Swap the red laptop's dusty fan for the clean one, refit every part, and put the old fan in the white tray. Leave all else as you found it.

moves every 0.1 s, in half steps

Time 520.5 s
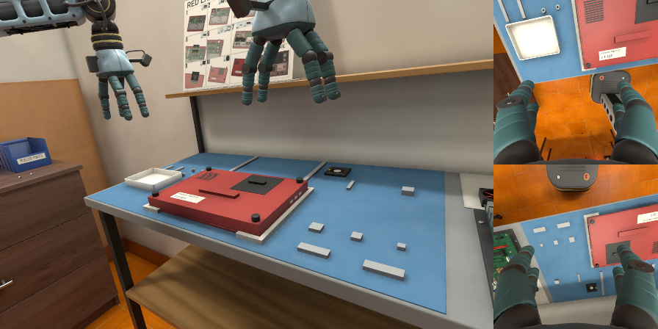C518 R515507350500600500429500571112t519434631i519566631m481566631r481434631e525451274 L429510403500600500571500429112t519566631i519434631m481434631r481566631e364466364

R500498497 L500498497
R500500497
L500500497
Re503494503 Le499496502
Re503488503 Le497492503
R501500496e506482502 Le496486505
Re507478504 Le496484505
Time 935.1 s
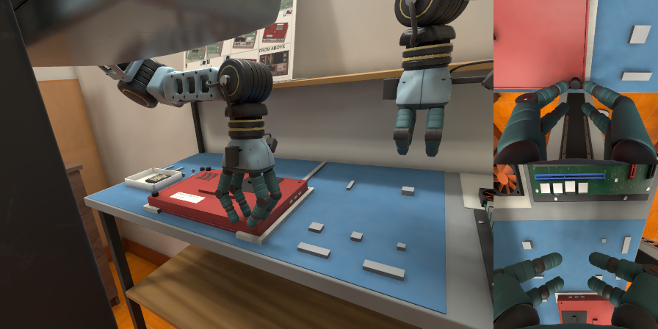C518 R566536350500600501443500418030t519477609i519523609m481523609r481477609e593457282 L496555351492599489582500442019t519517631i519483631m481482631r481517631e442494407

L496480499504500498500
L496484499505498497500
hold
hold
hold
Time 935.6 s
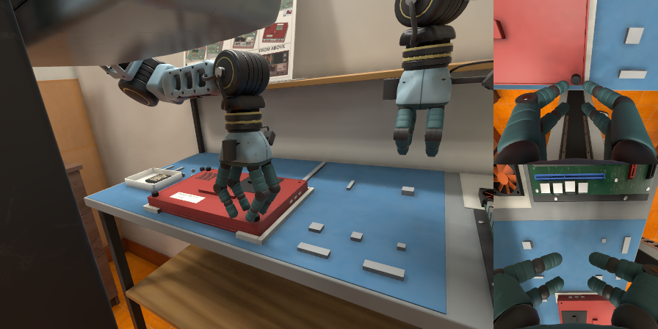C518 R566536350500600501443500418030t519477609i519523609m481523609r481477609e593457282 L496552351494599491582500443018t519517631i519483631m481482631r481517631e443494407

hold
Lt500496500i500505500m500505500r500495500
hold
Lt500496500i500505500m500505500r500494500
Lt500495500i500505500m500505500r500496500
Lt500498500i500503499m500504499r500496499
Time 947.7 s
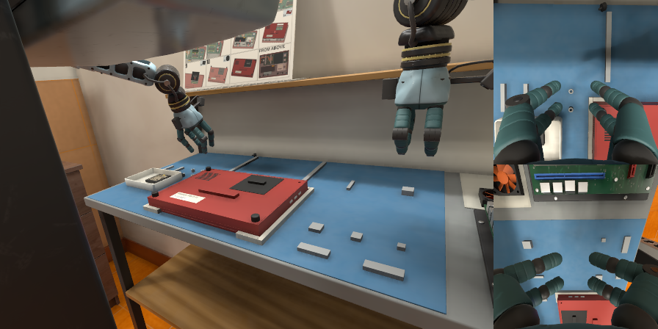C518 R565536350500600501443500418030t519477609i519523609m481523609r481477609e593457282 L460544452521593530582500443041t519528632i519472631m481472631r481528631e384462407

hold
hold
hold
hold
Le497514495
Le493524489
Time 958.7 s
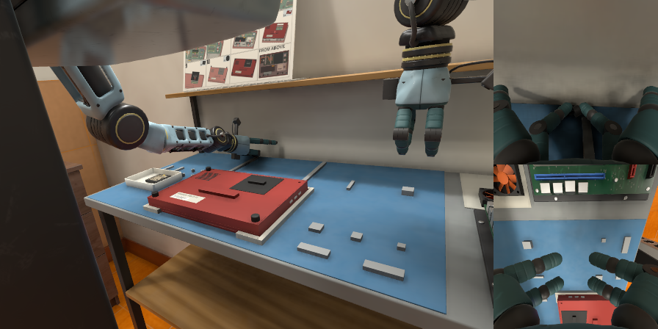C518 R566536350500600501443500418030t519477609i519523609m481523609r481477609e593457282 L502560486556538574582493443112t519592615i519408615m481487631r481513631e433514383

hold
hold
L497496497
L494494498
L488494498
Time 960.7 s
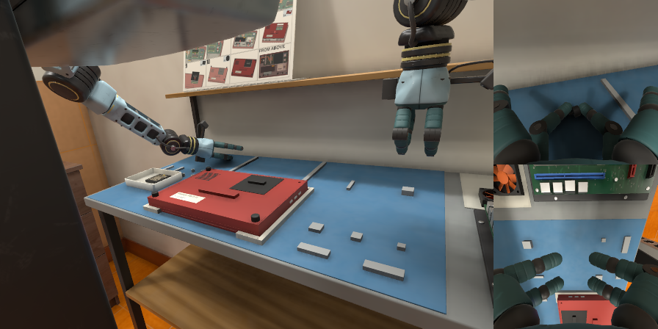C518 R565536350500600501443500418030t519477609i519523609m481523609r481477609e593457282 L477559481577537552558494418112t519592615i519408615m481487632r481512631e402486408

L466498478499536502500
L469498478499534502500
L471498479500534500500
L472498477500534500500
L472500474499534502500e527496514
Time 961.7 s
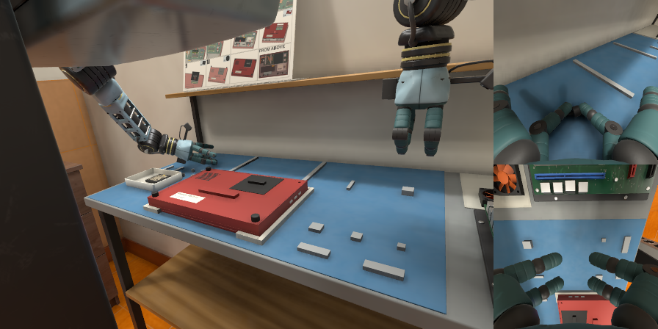C518 R565536350500600501443500418030t519477609i519523609m481523609r481477609e593457282 L466560473592538512516493401112t519592615i519408615m481487632r481512631e410483413

L485500483500512500500
L482500480500508500500
L482500480500506500500
L487500484
hold
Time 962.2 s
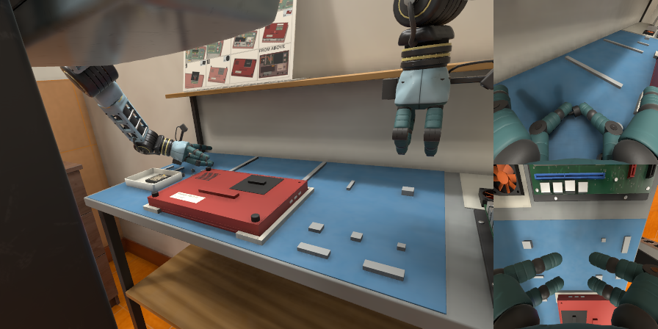C518 R565536350500600501443500418030t519477609i519523609m481523609r481477609e593457282 L463560469592538506509493401112t519592615i519408615m481487632r481512631e410484412

hold
hold
hold
hold
hold
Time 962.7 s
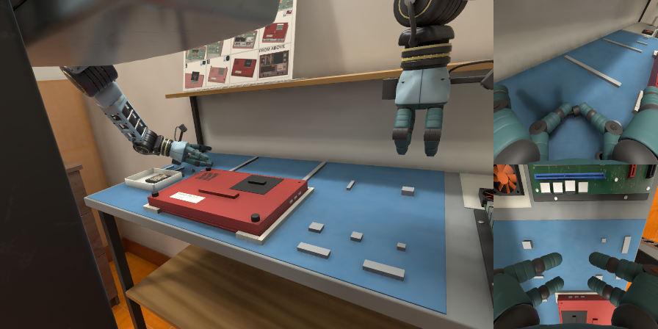C518 R565536350500600501443500418030t519477609i519523609m481523609r481477609e593457282 L462560469592538505509493401112t519592615i519408615m481487632r481512631e410484412

hold
L501498496
hold
hold
hold
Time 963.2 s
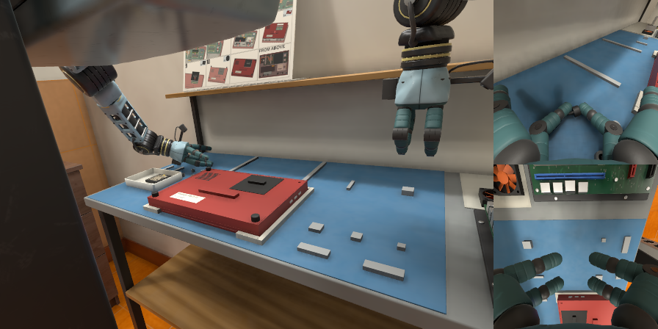C518 R565536350500600501443500418030t519477609i519523609m481523609r481477609e593457282 L463560469592538505509493401112t519592615i519408615m481487632r481512631e409484412

Lt500497503i500502502m500498500r500502500
Lt500493506i500504504
Lt500493506i500504504
Lt500492506i500504504m500498500r500502500
Lt500492505i500505503
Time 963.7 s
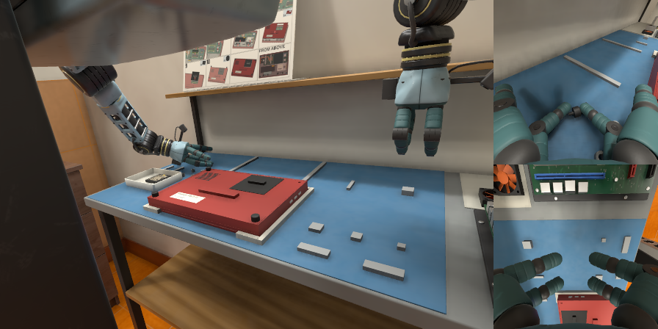C518 R565536350500600501443500418030t519477609i519523609m481523609r481477609e593457282 L463560469592538505509493401112t519585621i519411618m481485632r481514631e409484412

Lt500492505i500505504m500498500r500502500
Lt500492505i500505504r500503500
Lt500492504i500505503m500498499r500503500
Lt500492504i500505503r500503500
Lt500492504i500505503m500498499r500503500
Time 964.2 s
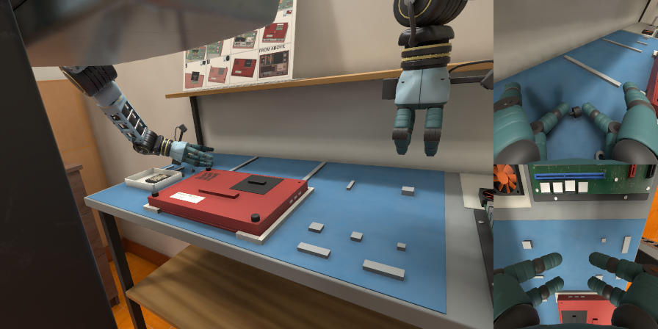C518 R565536350500600501443500418030t519477609i519523609m481523609r481477609e593457282 L463560469592538505509493401112t519572629i519420624m481482631r481518631e409484412

Lt500491503i500505503m500497500r500504500
Lt500491503i500505503m500497500
Lt500491503i500505503m500496500r500503500
Lt500491502i500505502
L500496497t500473502i500521508
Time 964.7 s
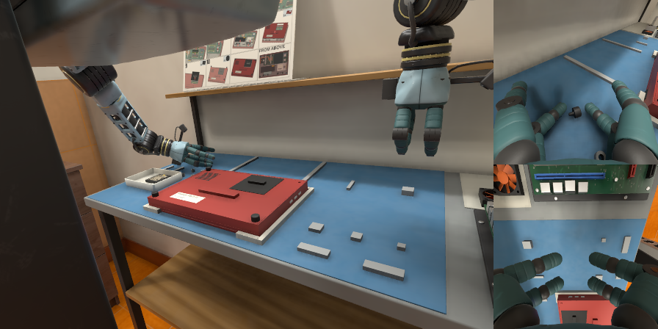C518 R565536350500600501443500418030t519477609i519523609m481523609r481477609e593457282 L463560469592538505509493401112t519558634i519426628m481478631r481522631e409484412

L500494497t500475501i500521508
L498492499t500477498i500522506
L500488497t500483495i500517503
L500482497t500489496i500513501
L500474497i500511500
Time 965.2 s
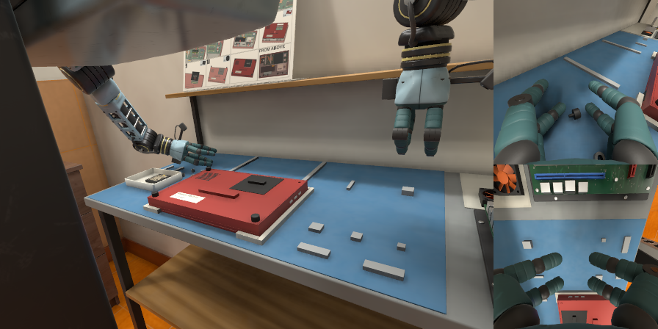C518 R565536350500600501443500418030t519477609i519523609m481523609r481477609e593457282 L463559469592538505509493401057t519526632i519452636m481477631r481523631e408482413

L500466497503500503500i500510500
L501454498508500506500i500509499
L503450497523498516500i500509498
L505450497543494533500i500507498
L507458495559494548500i500507498e421414482
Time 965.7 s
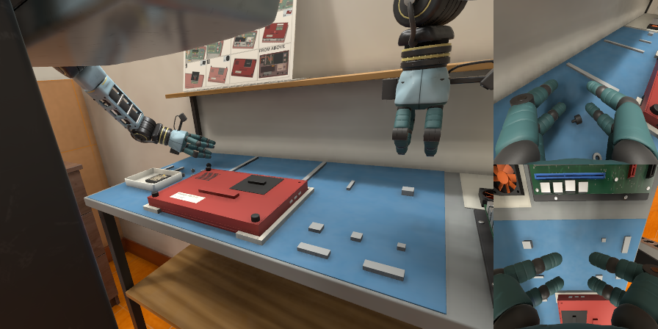C518 R565536350500600500443500418030t519477609i519523609m481523609r481477609e593457282 L463552469590543509510501401040t519523631i519467635m481477631r481523631e397470413

L506468492567496560500i500507497e435420478
L505480491565502569500i500507497e462434487
L504490493559506574500i500506497
L498494499553510577500e516442515
L493498499548514580500
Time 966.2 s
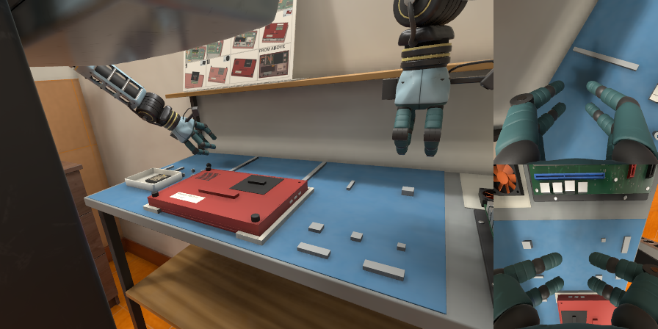C518 R565536350500600500443500418030t519477609i519523609m481523609r481477609e593457283 L464548469562569537497550413030t519522631i519477631m481477631r481523631e389456412

L489506494539518586500i500501500e540464527
L488510493533522589500e547480531
L489510494526524591500e559492535
Re500502500 L493510496522528593500e570504534
L495512496517528594500e579516533
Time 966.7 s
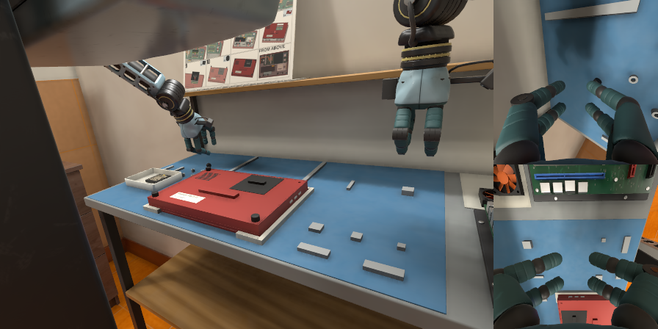C518 R565536350500600501443500418030t519477609i519523609m481523609r481477609e593457282 L460549470521584550451554431029t519522631i519478631m481477631r481523631e398452417

L498514499509530593500e587528532
L501514498506530590500e593536529
L504514501499528587500e595544523
L506518499498524576500e590544516
L506522499496516556500
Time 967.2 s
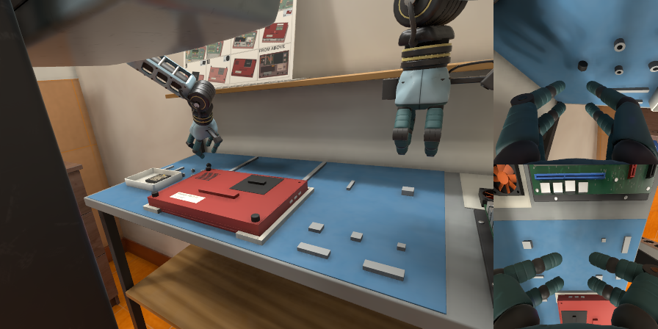C518 R565536350500600501443500418030t519477609i519523609m481523609r481477609e593457282 L459552470480582554416514448029t519522631i519478631m481477631r481523631e415458422

L504522498498510534500
hold
L501508498499502507500
L500502497
hold
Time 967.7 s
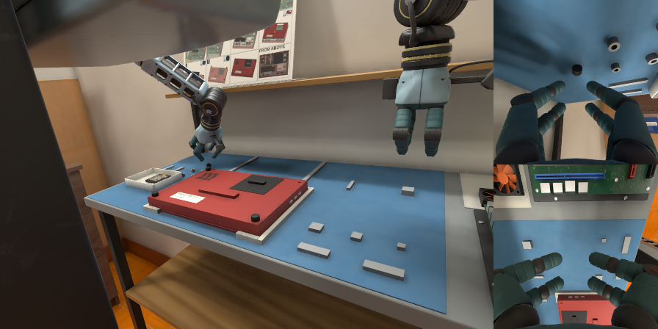C518 R565536350500600501443500418030t519477609i519523609m481523609r481477609e593457282 L460555471470578554413500451029t519522631i519478631m481477631r481523631e422461423

hold
L498516499500504500500t500497500i500503500m500503500r500497500
L497532497500508500500t500493498i500512497m500511497r500489497
L497538497500508500500t500498500i500502500m500503500r500497500
L497532497t500491498i500514496m500514496r500486496
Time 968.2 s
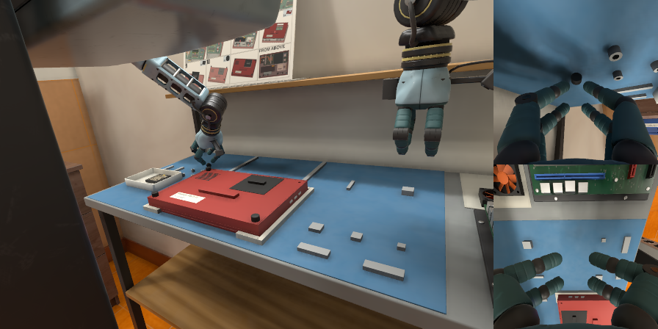C518 R565536350500600501443500418030t519477609i519523609m481523609r481477609e593457282 L460559470471578555411500454017t519518630i519484630m481483630r481517630e423463423

L498520499t500502501i500496501m500497501r500503501
L500510497
Li500492502m500493502r500507502
Lt500502501i500496501
L498500499
hold
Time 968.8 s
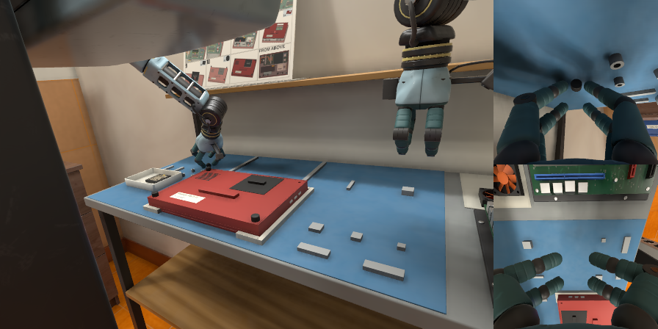C518 R565536350500600501443500418030t519477609i519523609m481523609r481477609e593457282 L460561470472578555411500455021t518519631i519481631m481481631r481519631e423464422

Lt500496500i500503500m500504500r500496500
hold
L497500500t500495500i500504500
Lt500495500i500504500m500504500r500496500
Lt500495500m500504500r500496500
Lt501500500i500499500m500504500
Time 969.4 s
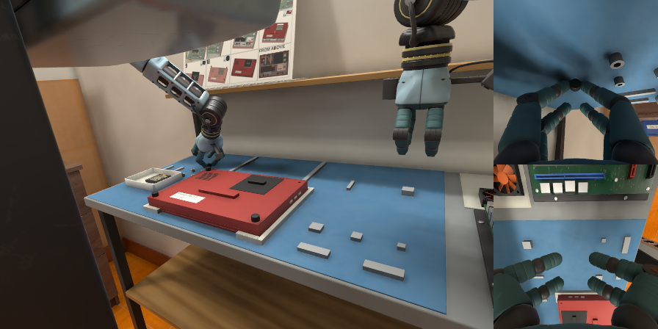C518 R565536350500600501443500418030t519477609i519523609m481523609r481477609e593457282 L460561470472578555411500455013t518514631i519484631m481486631r481514631e423464422

Lt500501500m500504500r500496500
Lm500504501r500496501
Lm500504500r500496500
Lm500505500r500496500
Lm500505500r500495500
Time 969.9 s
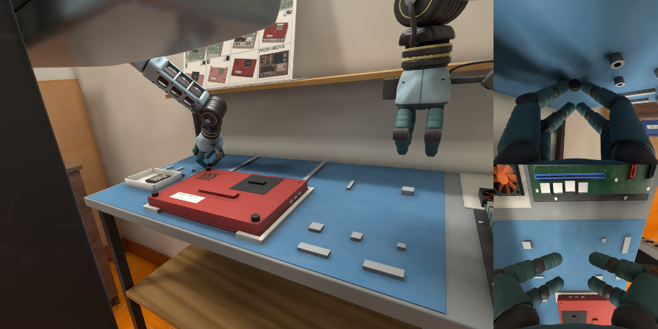C518 R566536350500600501443500418030t519477609i519523609m481523609r481477609e593457282 L460561470472578555411500455014t518514631i519484631m481491631r481509631e423464422

Lt500497499i500503499m500503499r500497499
Lt500494498i500508497m500507496r500493496
Lt500492497i500512496m500511494r500489494
Lt500494498i500510497m500508496r500492496
Lt500497499i500506499m500504498r500495498
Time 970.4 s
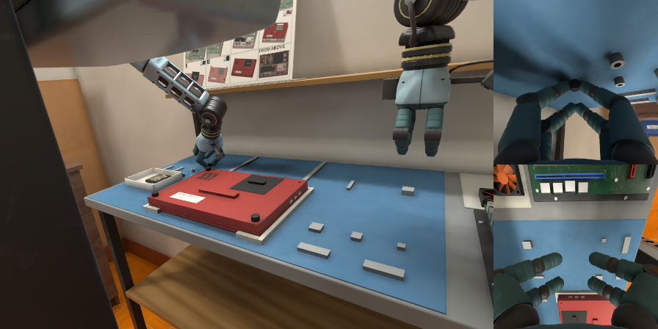C518 R565536350500600501443500418030t519477609i519523609m481523609r481477609e593457282 L460561470472578555411500455011t518512630i519485630m481494630r481506630e423464422

Lt500498499i500504499m500503498r500497498
L498498499
hold
Lm500504499r500496499
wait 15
L500496497
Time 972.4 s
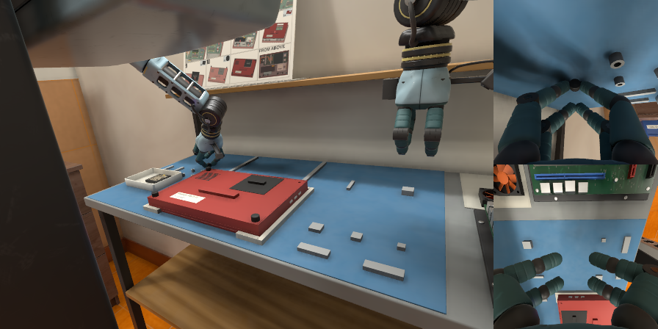C518 R565536350500600501443500418030t519477609i519523609m481523609r481477609e593457282 L460561470472578555411500455012t518513630i519485631m481494631r481507631e423464422

L500494497
L498492499
L498490499
L498490499
hold
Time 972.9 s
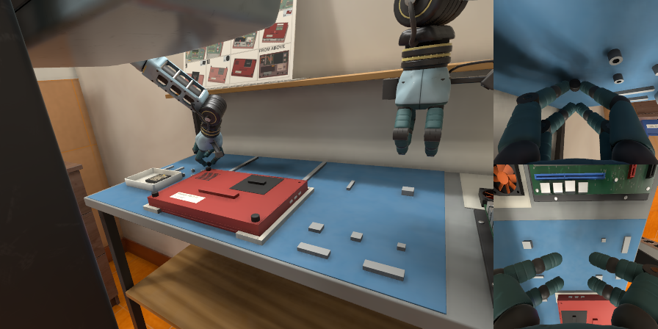C518 R565536350500600501443500418030t519477609i519523609m481523609r481477609e593457282 L460560470472578555411500455012t518513630i519485631m481494631r481507631e423464422

hold
hold
hold
L499482489
L497466475498498499500
L496452458495496496500
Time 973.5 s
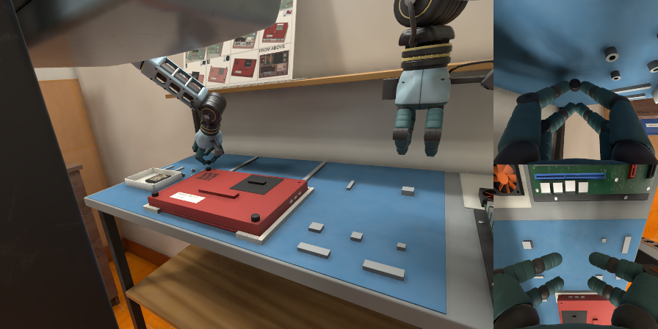C518 R566536350500600500443500418030t519477609i519523609m481523609r481477609e593457282 L460558469472578555411500455012t518513630i519485631m481494631r481507631e421462423

L494450444492492494500t500496499i500506498m500505498r500495498
L494458422484486487500i500507498m500506497r500494497
L496470404478480482500t500495498i500509497m500508496r500492496
L496484391472474477500t500494498i500510497m500509496r500491496
L497492387466470472500t500493498i500511496m500510496r500490496
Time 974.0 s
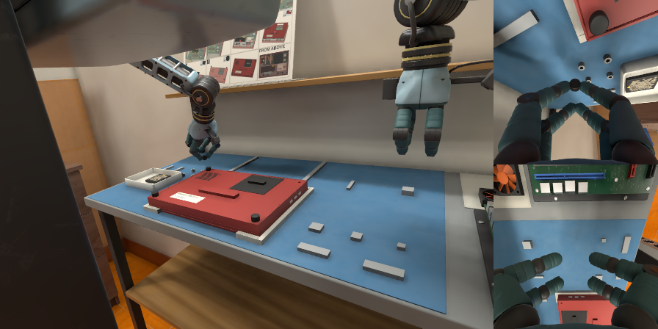C518 R565536350500600501443500418030t519477609i519523609m481523609r481477609e593457282 L459550455474585546415503448011t518512631i519485630m481494630r481506630e411457421

L497500384461464468500m500510495r500490495
L498504385458460463500t500493497
L499506391456460462500
L499508396458462463500
L501512403466470472500
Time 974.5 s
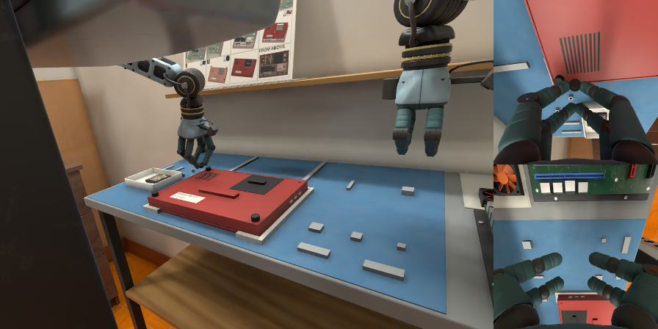C518 R565536350500600501443500418030t519477609i519523609m481523609r481477609e593457282 L459551430491599514433504426010t518512630i519485631m481494630r481506630e399457417

L502514409475478480500
L502516424483486486500
L501516442489490491500
L501516464
L501516480t500496499i500508497m500506497r500494497
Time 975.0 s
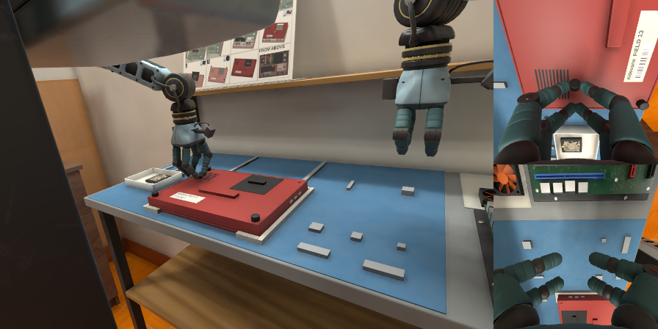C518 R565536350500600501443500418030t519477609i519523609m481523609r481477609e593457282 L460555416500600501442501418010t518512630i519485631m481494630r481506630e395459415

L499512492t500498500i500504499m500503499r500497499
L500506497498500499500
Li500504498
Lm500504498
hold
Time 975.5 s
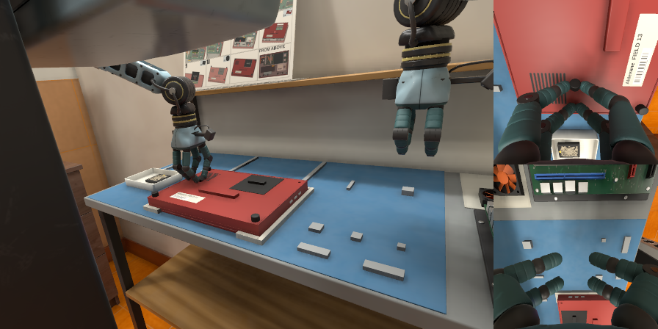C518 R565536350500600501443500418030t519477609i519523609m481523609r481477609e593457282 L460556415500600500443500418011t518513631i519485630m481494631r481507631e395460415

hold
hold
hold
L498500499
hold
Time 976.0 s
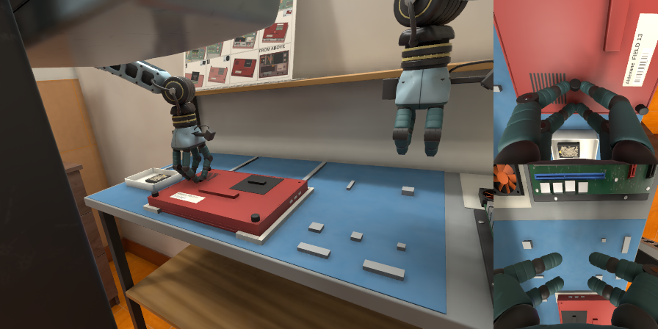C518 R565536350500600501443500418030t519477609i519523609m481523609r481477609e593457282 L460556415500600500443500418011t518513631i519485630m481494630r481507631e395460415

hold
Lt500498499i500502499m500502499r500498499
Lt500501500i500500501m500500501r500499500
Lt500502500i500498500m500498500r500502500
Lt500504500i500496500m500496500r500505500
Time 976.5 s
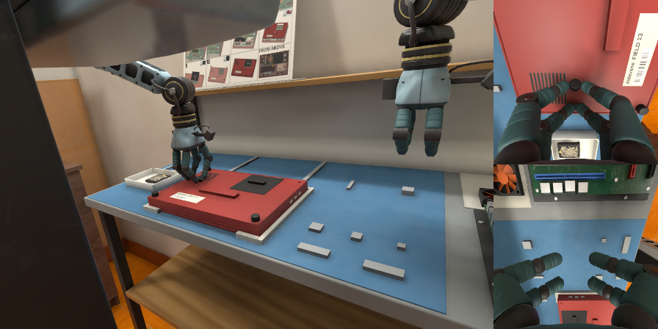C518 R565536350500600501443500418030t519477609i519523609m481523609r481477609e593457282 L460556415500600500443500418014t518514631i519484631m481493631r481507631e395460415

Lt500508500i500491500m500489500r500512500
Lt500506500i500493500m500489500
Lt500503500i500498500m500491500r500508500
Li500502500
hold
hold
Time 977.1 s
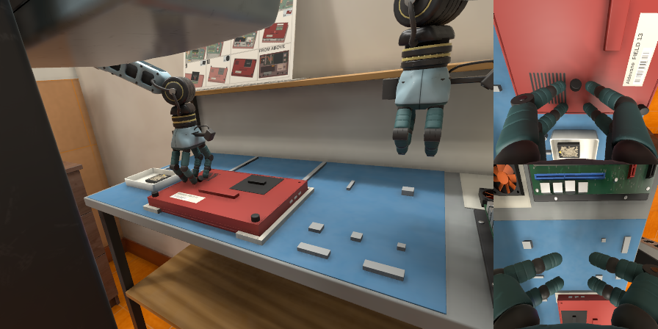C518 R565536350500600501443500418030t519477609i519523609m481523609r481477609e593457282 L460556415500600500443500418025t518521631i519479631m481480631r481519631e395460415

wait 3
L498496499
L498492499
L498488499
L501480498505500507500e512490507
L505474497515502520500
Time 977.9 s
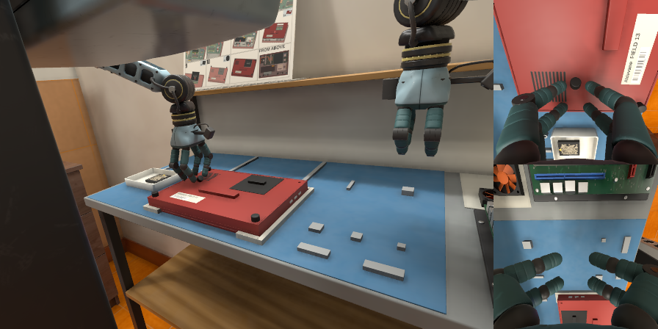C518 R565536350500600501443500418030t519477609i519523609m481523609r481477609e593457282 L460555415500600501443500418025t518521631i519480631m481480631r481520631e395459415

L508472496526504534500
L511474493536506547500
L511480493544506557500
L512486492548506562500
L513490490551506564500
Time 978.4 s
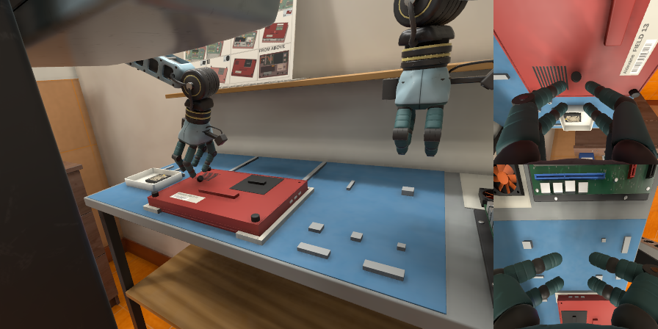C518 R565536350500600500443500418030t519477609i519523609m481523609r481477609e593457282 L461550415469592524440501420025t518521631i519480631m481480631r481520631e415460422

L513492490551506564500
L514494489547506559500
L512496489539506550500
L508498491529504537500
hold
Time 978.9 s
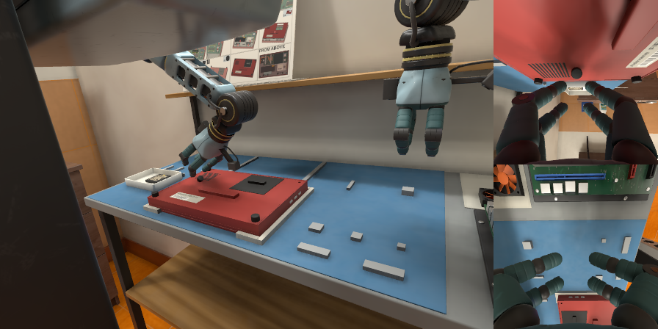C518 R566536350500600501443500418030t519477609i519523609m481523609r481477609e593457282 L463549414440563549437500423025t518521631i519480631m481480631r481520631e443469420

hold
hold
hold
hold
L500510497500504500500
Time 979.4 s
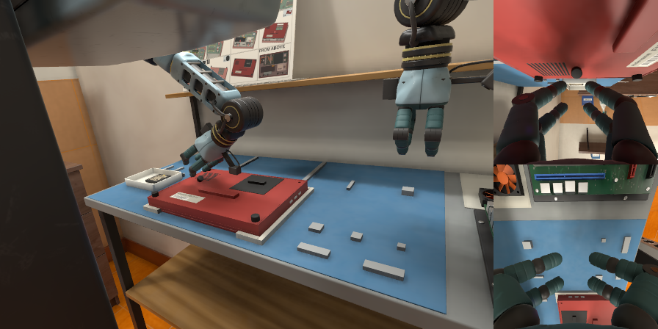C518 R566536350500600501443500418030t519477609i519523609m481523609r481477609e593457282 L463549414438559552436500423025t518521631i519480631m481480631r481520631e446470419

L501522496500506500500
L499526494
L498524496
hold
hold
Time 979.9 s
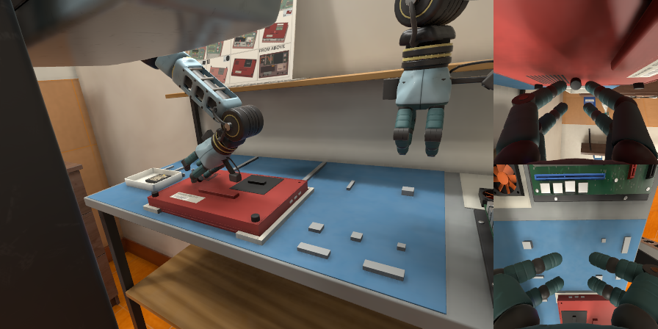C518 R566536350500600501443500418030t519477609i519523609m481523609r481477609e593457282 L463553413439559553435500424025t518521631i519480631m481480631r481520631e447473417

hold
hold
Lt500495500i500504500m500505500r500496500
hold
Lt500495500r500496500
Lt500494500i500504500m500505500r500496500
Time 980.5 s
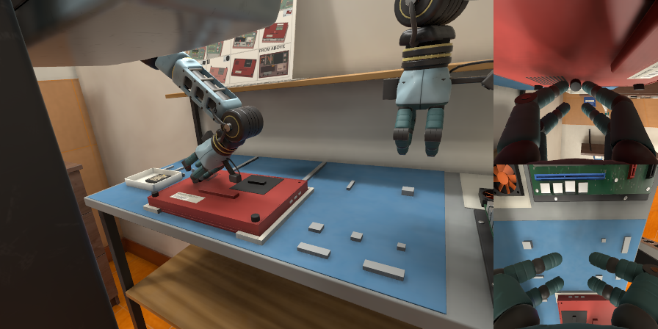C518 R566536350500600501443500418030t519477609i519523609m481523609r481477609e593457282 L463553413439559553434500425017t518516631i519483631m481484631r481516631e447473417

Lm500505500r500496500
Lt500494499i500504500r500496500
Lt500500499i500499500m500505500r500496500
Lm500505500r500496500
Lm500505500r500496500
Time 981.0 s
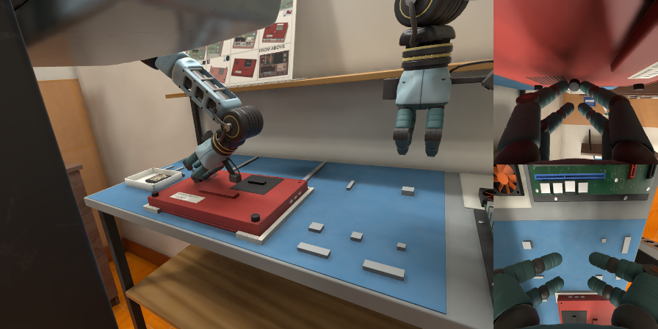C518 R566536350500600501443500418030t519477609i519523609m481523609r481477609e593457282 L463553413439559553434500425014t518513631i519483631m481491631r481511631e447473417

Lm500505500r500496500
Lr500496500
Lm500501500
Lt500497499i500506498m500505497r500495498
Lt500493498i500511496m500510495r500490495
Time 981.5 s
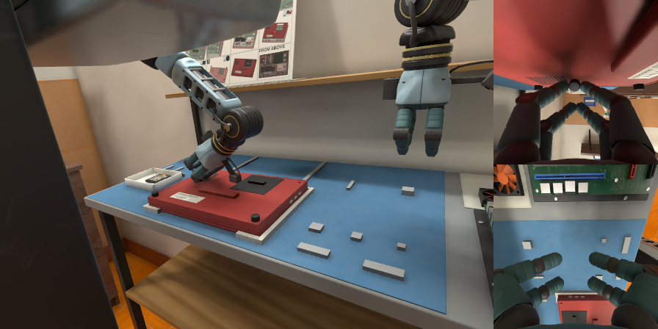C518 R566536350500600501443500418030t519477609i519523609m481523609r481477609e593457282 L463553413439559553434500425013t518513631i519484631m481494631r481507631e447473417

Lt500492497i500513496m500513494r500488494
Lm500512494
hold
hold
hold
L498496499
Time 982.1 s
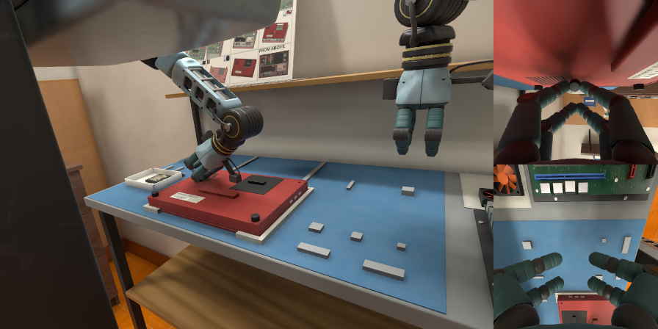C518 R566536350500600501443500418030t519477609i519523609m481523609r481477609e593457282 L463553413439559553434500425011t518512630i519485631m481495631r481507631e447473417

L497494500498500499500
L497490500498500496500
L499490502493498489500
L499492504488498483500
L499494504481496476500
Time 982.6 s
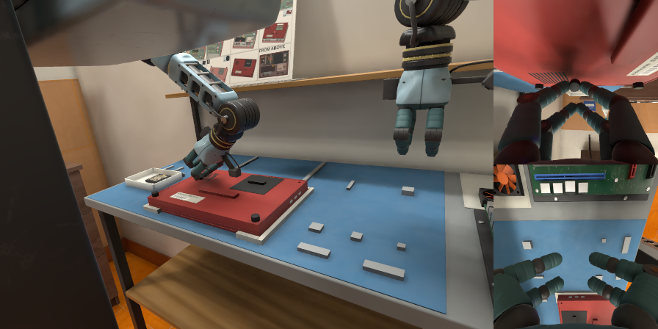C518 R566536350500600501443500418030t519477609i519523609m481523609r481477609e593457282 L463552414443565550435501424011t518512630i519485631m481495631r481507631e444470419

L499494507477496471500
L499494507474496466500
L501494508473496463500
L501496506470494460500
L501496506469494459500
